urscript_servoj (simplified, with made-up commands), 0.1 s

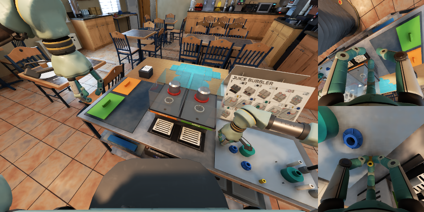R joints 66 70 -87 117 -133 91 123, 382 -369 33, 0 1 -100, 21 98 1, 9, tips 0 -14 146, 9 6 146, -10 6 146. L joints 114 51 -83 112 -117 136 83, 408 252 365, 0 0 -100, 37 93 0, 30, tips 0 23 147, 20 -11 147, -20 -12 147. Torso joints 360. Base. Camera 106 -1 616, 69 0 -72, 0 -100 0
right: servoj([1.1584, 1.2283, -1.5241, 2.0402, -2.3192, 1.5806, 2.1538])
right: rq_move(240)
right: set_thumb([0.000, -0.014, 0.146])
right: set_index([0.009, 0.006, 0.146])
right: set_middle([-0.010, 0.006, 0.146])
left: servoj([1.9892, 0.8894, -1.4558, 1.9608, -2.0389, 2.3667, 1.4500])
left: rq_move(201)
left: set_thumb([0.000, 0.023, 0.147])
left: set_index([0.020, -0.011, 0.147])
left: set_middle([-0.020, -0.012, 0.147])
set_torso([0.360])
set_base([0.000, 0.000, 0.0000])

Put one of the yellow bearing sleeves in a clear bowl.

right: servoj([1.2332, 1.2532, -1.4983, 2.0854, -2.2931, 1.6787, 2.1163])
right: rq_move(255)
right: set_thumb([0.000, -0.004, 0.141])
right: set_index([-0.003, -0.002, 0.138])
right: set_middle([0.002, -0.001, 0.139])
left: set_index([0.020, -0.012, 0.147])
left: set_middle([-0.020, -0.011, 0.147])
set_base([0.000, 0.000, 0.0004])
